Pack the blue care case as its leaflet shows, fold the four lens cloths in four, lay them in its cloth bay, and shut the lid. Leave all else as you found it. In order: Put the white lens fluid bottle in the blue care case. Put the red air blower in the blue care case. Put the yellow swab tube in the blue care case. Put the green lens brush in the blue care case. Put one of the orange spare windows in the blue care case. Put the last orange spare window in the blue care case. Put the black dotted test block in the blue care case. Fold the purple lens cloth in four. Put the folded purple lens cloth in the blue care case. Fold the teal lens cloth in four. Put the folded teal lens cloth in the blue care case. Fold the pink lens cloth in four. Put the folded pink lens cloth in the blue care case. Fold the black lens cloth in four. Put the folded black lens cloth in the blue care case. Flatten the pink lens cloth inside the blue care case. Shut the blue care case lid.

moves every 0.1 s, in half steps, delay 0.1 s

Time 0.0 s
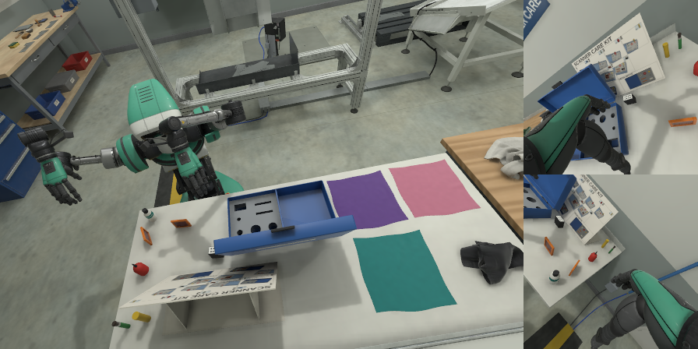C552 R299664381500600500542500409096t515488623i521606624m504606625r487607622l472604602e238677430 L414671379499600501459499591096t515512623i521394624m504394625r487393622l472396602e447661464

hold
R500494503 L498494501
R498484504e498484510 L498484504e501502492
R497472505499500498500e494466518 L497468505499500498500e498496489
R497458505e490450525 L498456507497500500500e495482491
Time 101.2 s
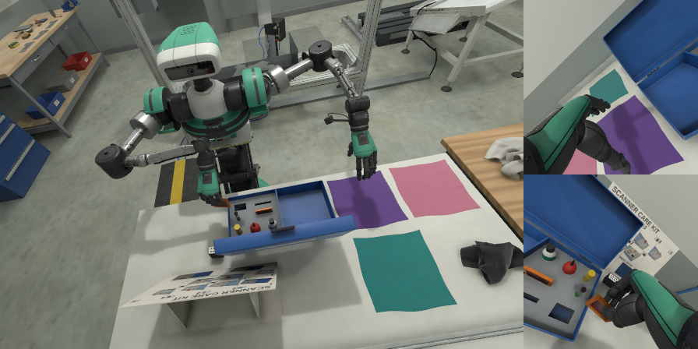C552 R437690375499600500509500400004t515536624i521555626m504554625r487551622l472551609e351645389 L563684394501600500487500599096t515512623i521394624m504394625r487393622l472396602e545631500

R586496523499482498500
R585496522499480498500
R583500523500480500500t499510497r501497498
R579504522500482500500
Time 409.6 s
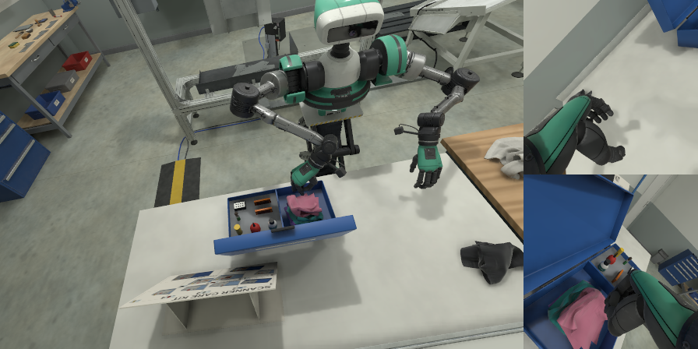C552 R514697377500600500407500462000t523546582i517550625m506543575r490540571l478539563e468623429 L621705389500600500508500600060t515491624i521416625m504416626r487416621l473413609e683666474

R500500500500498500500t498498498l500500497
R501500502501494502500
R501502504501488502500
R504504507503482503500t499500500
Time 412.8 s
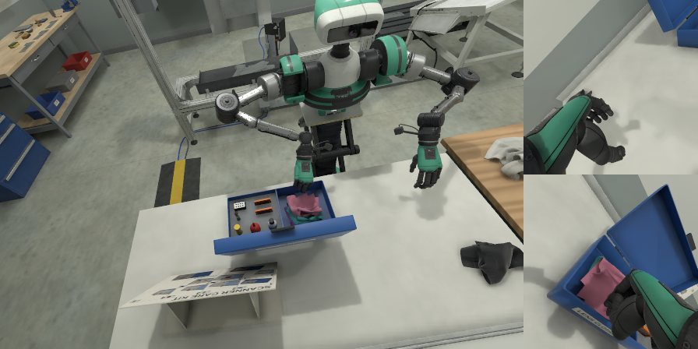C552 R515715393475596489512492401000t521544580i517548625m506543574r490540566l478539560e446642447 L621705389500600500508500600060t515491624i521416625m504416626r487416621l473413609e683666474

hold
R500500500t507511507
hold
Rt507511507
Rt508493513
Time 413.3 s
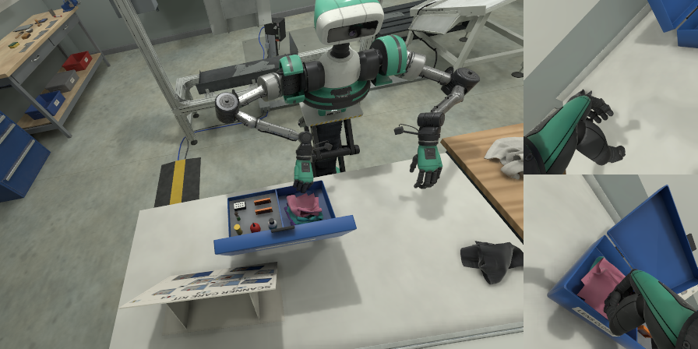C552 R515715393475596489512492401000t527550587i516554626m506543574r490540566l478539560e446642447 L621705389500600500508500600060t515491624i521416625m504416626r487416621l473413609e683666474

Rt509483515
Rt510485514
Rt511489510
Rt510491509
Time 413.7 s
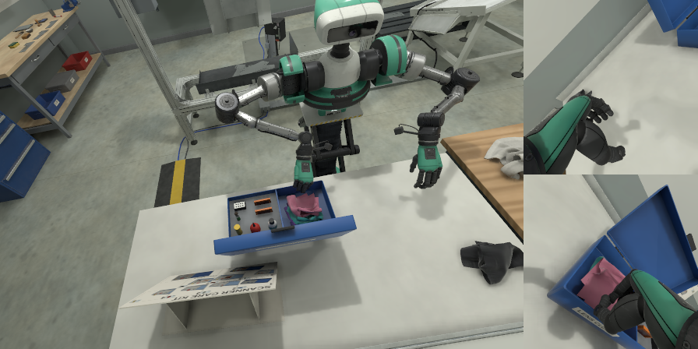C552 R515715393475596489512492401000t538538603i517548625m506543574r490540566l478539560e446642447 L621705389500600500508500600060t515491624i521416625m504416626r487416621l473413609e683666474

Rt508489508
Rt507485508
Rt507482507
Rt507479506
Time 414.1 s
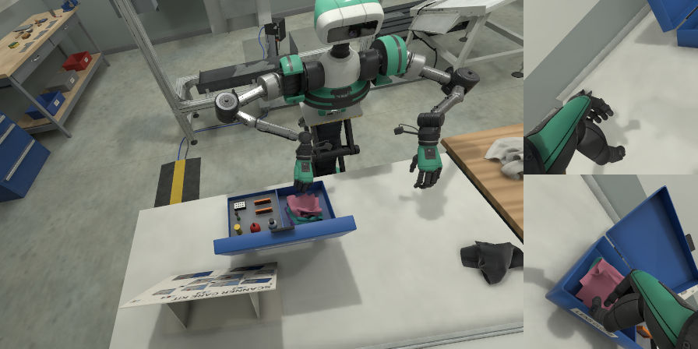C552 R515714392476596489511491401000t545533612i517548625m506543574r490540566l478539560e446642447 L621705389500600500508500600060t515491624i521416625m504416626r487416621l473413609e683666474

R501508510500498503500t507475505
R501510510t506473504
Rt506473502
R500512513501498502500t505472501
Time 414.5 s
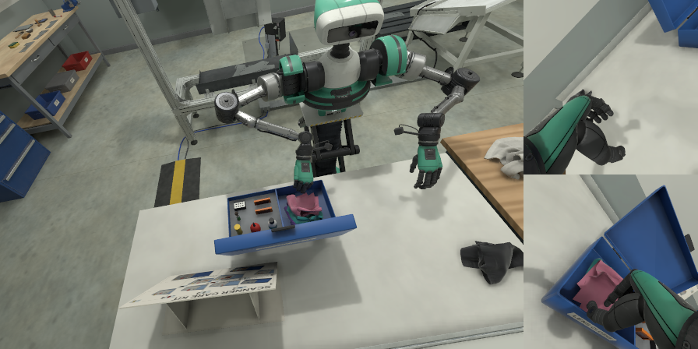C552 R515714391476596488511491401007t548524618i517548625m506543574r490540566l478539560e446642447 L621706388500600500508500600060t515491624i521416625m504416626r487416621l473413609e683666474

Rt505471500
R500506513t505471499
R504496505t504470497
R504486499t503471495
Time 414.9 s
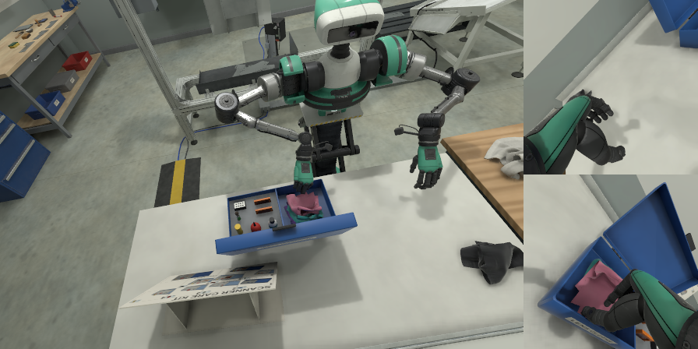C552 R514714391476596489511492401018t550513622i517548625m506543574r490540566l478539560e446642447 L621706388500600500508500600060t515491624i521416625m504416626r487416621l473413609e683666474

R505478496t503472493
R503472497t503473492
R502470499t502474491
R501470502t502475489
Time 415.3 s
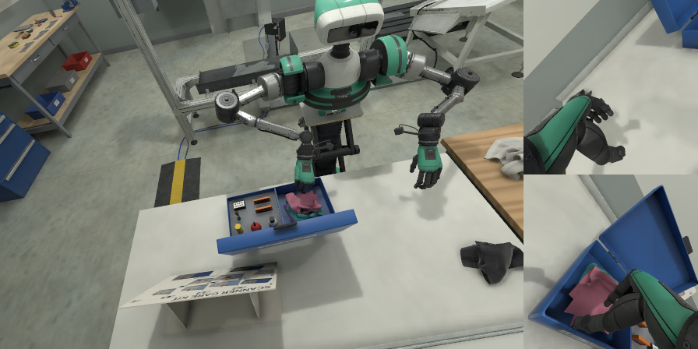C552 R515710389475596488512491401039t556492618i517548625m506543574r490540566l478539560e446640447 L622705389500600500508500600060t515491624i521416625m504416626r487416621l473413609e683666474

R500476500t504485490
R500484497t512504496
R500492497t513512499
Rt510514502
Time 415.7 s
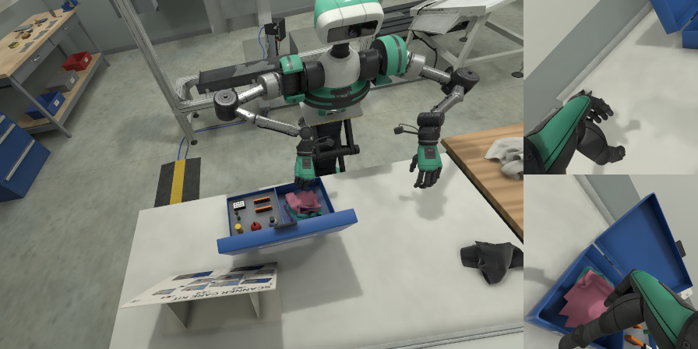C552 R515706389475596489512491401054t564476608i517548625m506543574r490540566l478539560e445640448 L621705389500600500508500600060t515491624i521416625m504416626r487416621l473413609e683666474

Rt509509499
Rt510506496
Rt512505493
Rt512504492
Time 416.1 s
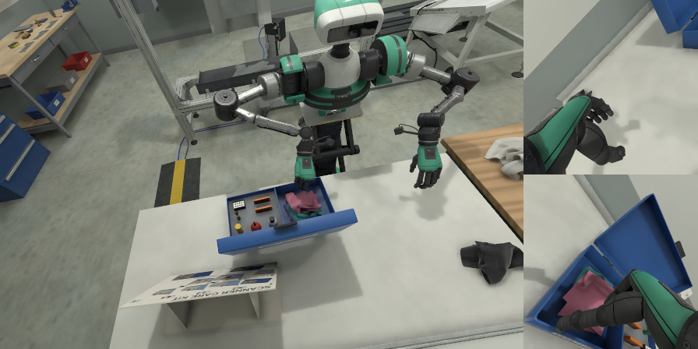C552 R515705389475596489512491401042t577489606i517548625m506543574r490540566l478539560e445640448 L621705389500600500508500600060t515491624i521416625m504416626r487416621l473413609e683666474

Rt511503492
Rt510503492
Rt510503492
Rt511504490
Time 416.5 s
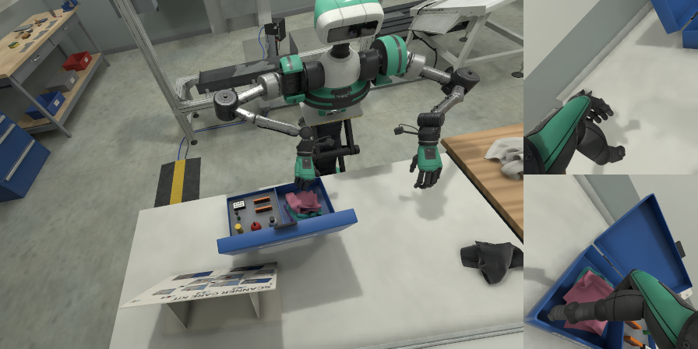C552 R515706389475596489512492401038t592493596i517548625m506543574r490540566l478539560e445640448 L621705389500600500508500600060t515491624i521416625m504416626r487416621l473413609e683666474

Rt511505489
Rt511506487
Rt510506487
Rt508506488
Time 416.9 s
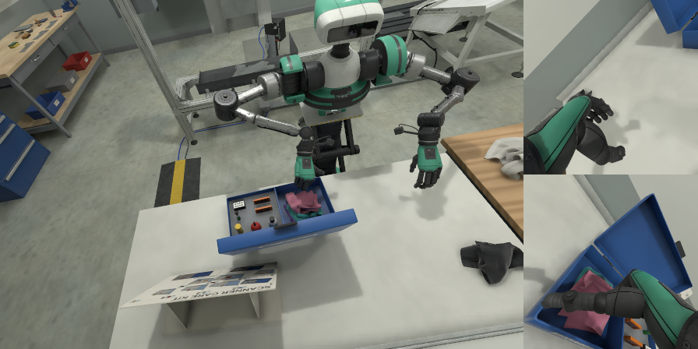C552 R515706389475596489512492401031t606500581i517548625m506543574r490540566l478539560e445640448 L621705389500600500508500600060t515491624i521416625m504416626r487416621l473413609e683666474

Rt507505489
Rt506505489
Rt506505488
R498500501500500497500t505506488
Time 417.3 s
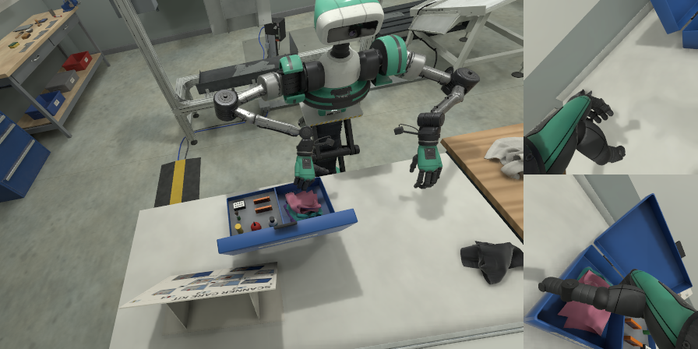C552 R515706389475596489512492401024t615507566i517548625m506543574r490540566l478539560e445640448 L621705389500600500508500600060t515491624i521416625m504416626r487416621l473413609e683666474

R497502503502500493500t505506487
R497504505505498488500t504507487
R494504508507496483500t503506487
R495504510508496482500t502505490
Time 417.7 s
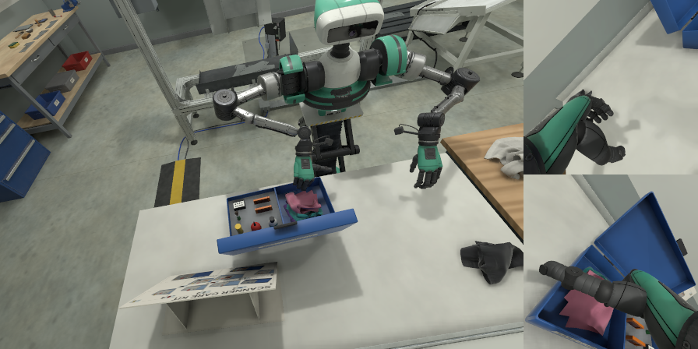C552 R515706390481598491513493401016t622515549i517548625m506543574r490540566l478539560e443641452 L622705389500600500508500600060t515491624i521416625m504416626r487416621l473413609e683666474

R494506511509498479500
R495506510509498479500
R492508509509498479500
R494506508509496479500
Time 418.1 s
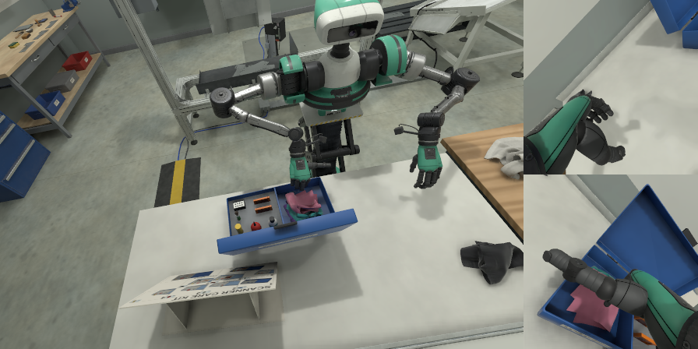C552 R514707392495600497514497401012t623518541i517548625m506543574r490540566l478539560e439644460 L621705389500600500508500600060t515491624i521416625m504416626r487416621l473413609e683666474

R492506509509496479500
R492508509509498479500
R494510511509498479500
R495516510508498482500
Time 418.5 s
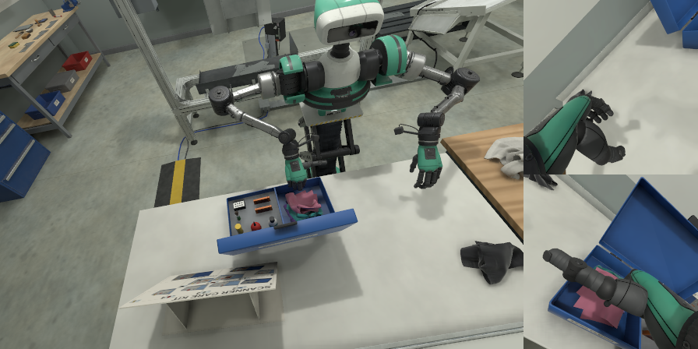C552 R513709394509600503516501401012t623518541i517548625m506543574r490540566l478539560e437647468 L621705389500600500508500600060t515491624i521416625m504416626r487416621l473413609e683666474

R495526510507498483500
R494534508505500488500
R494538508505500490500
R495534507503500495500
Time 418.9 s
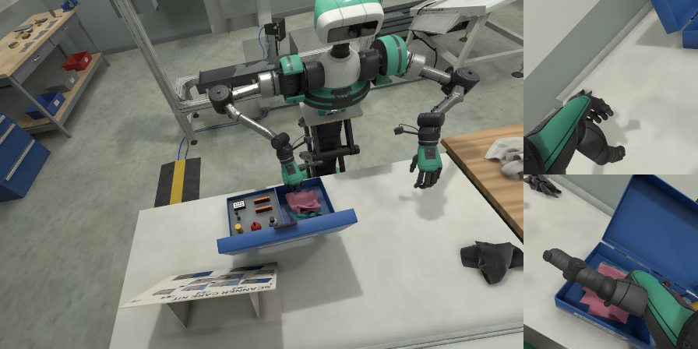C552 R513714396519598508517504402012t623518541i517548625m506543574r490540566l478539560e436648471 L621705389500600500508500600060t515491624i521416625m504416626r487416621l473413609e683666474

R495526507502500496500
R498516504502500496500
hold
hold
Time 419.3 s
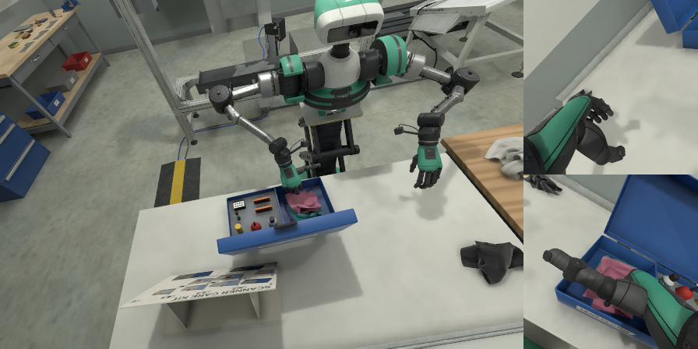C552 R512719397523597510517506402012t623518541i517548625m506543574r490540566l478539560e436649472 L621705389500600500508500600060t515491624i521416625m504416626r487416621l473413609e683666474

hold
hold
hold
R500498500
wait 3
R500502500498500504500
R500504500498500507500
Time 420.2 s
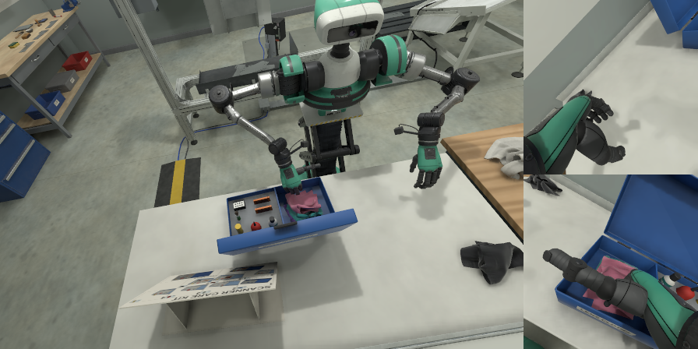C552 R512719397522597509517505402012t623518541i517548625m506543574r490540566l478539560e436649472 L621705389500600500508500600060t515491624i521416625m504416626r487416621l473413609e683666474

R501506502497500508500
R503506500497500508500
R503508500498500510500
R501508502498498510500
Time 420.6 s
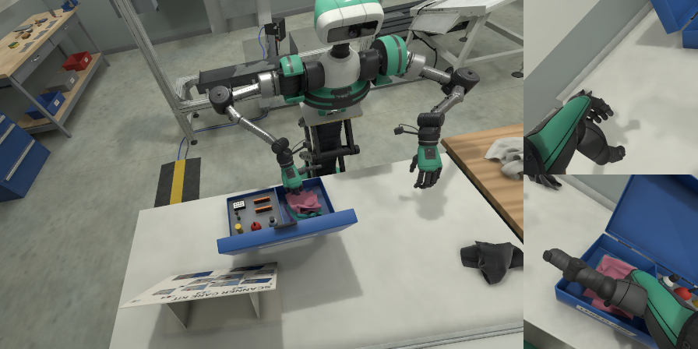C552 R512721397516598507517504402012t623518541i517548625m506543574r490540566l478539560e436648469 L621705389500600500508500600060t515491624i521416625m504416626r487416621l473413609e683666474

R501508502498498510500
R501506502498500510500
R503506500497500508500
R500506500497500508500
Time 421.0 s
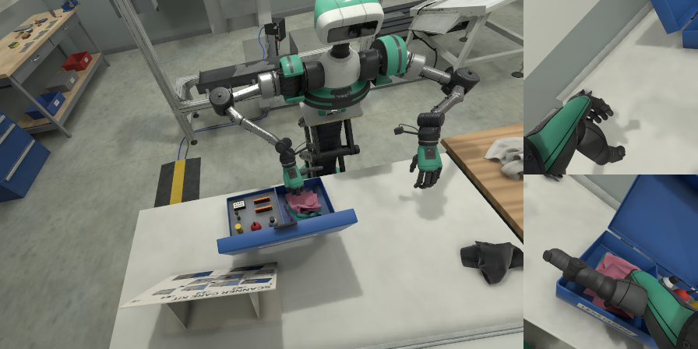C552 R512722397509599506517504402012t623518541i517548625m506543574r490540566l478539560e437648467 L621705389500600500508500600060t515491624i521416625m504416626r487416621l473413609e683666474

R500510500499500508500
R501514502499500508500
R501516502498500507500
R501514502
